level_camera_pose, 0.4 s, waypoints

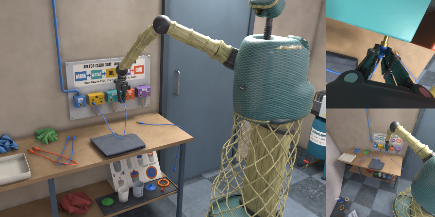R -287 765 2114, -3 100 6, 86 0 51, 16. Base. Camera 1774, 1 36 93, 100 -3 0
R428691779497600506586500551016 B500500500

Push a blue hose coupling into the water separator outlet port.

R427691781497600506586500551000
